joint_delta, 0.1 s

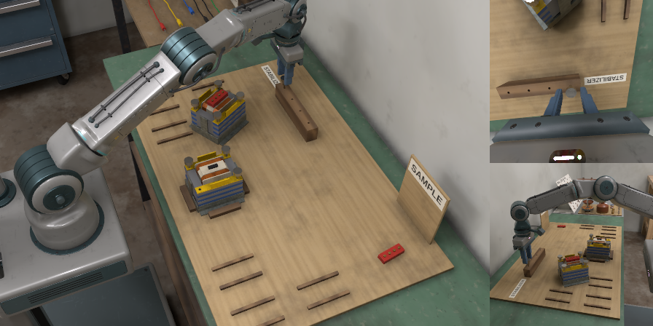R joints -10 61 25 47 -22 75 30, 714 233 101, 0 1 -100, 3 100 1, 34. Torso joints 457. Base. Camera 144 -849 1138, 25 61 -76, 92 -39 -1

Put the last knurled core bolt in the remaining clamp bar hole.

R501499500505500496501500 B500500500
